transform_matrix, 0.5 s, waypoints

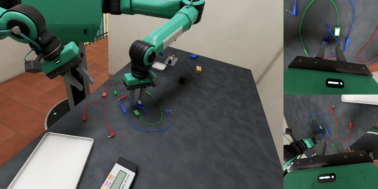R 546 0 165, 12 53 -84, -19 -82 -55, 32. L 544 200 46, 0 1 -100, -2 -100 -1, 32. Camera 972 -39 468, -67 41 -63, 43 90 13
right matrix: 0.975 -0.187 0.122 0.546 -0.223 -0.817 0.532 0.000 0.000 -0.546 -0.838 0.165; gripper: 0.032
left matrix: 1.000 -0.015 0.004 0.544 -0.015 -1.000 0.008 0.200 0.004 -0.008 -1.000 0.046; gripper: 0.032

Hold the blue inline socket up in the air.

left matrix: 0.976 -0.216 0.011 0.575 -0.216 -0.976 0.000 0.148 0.011 -0.002 -1.000 0.047
